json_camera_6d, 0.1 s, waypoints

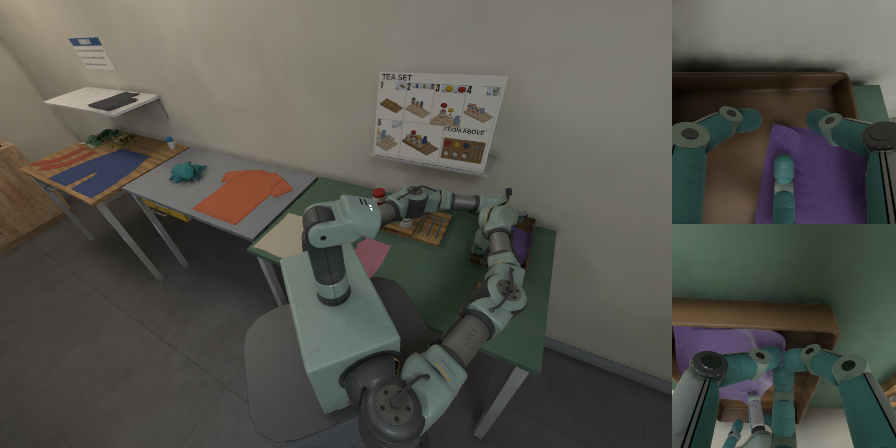R 534 99 1067, 30 47 83, -56 -62 56, 0, tips 0 -10 143, 5 4 142, -5 3 141. L 682 -5 1175, 64 24 73, 75 -36 -55, 44, tips 0 30 146, 26 -15 146, -26 -15 146. Base. Camera 892, -13 -74 -66
{"right": {"position": [0.534, 0.099, 1.067], "rotation": [-0.774, 0.628, -0.075, -0.555, -0.618, 0.557], "gripper": 0.000, "thumb": [0.000, -0.010, 0.143], "index": [0.005, 0.004, 0.142], "middle": [-0.005, 0.003, 0.141]}, "left": {"position": [0.682, -0.005, 1.175], "rotation": [-0.129, -0.903, 0.409, 0.754, -0.358, -0.552], "gripper": 0.044, "thumb": [0.000, 0.030, 0.146], "index": [0.026, -0.015, 0.146], "middle": [-0.026, -0.015, 0.146]}, "base": [0.000, 0.000, 0.000]}

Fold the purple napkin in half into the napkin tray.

{"right": {"position": [0.534, 0.098, 1.066], "rotation": [-0.775, 0.628, -0.075, -0.555, -0.618, 0.557], "gripper": 0.024, "thumb": [0.000, 0.013, 0.127], "index": [-0.021, -0.012, 0.117], "middle": [0.021, -0.012, 0.118]}, "left": {"position": [0.682, -0.004, 1.176], "rotation": [-0.129, -0.903, 0.409, 0.754, -0.357, -0.551], "gripper": 0.044, "thumb": [0.000, 0.030, 0.146], "index": [0.026, -0.015, 0.146], "middle": [-0.026, -0.015, 0.146]}, "base": [0.000, 0.000, 0.001]}
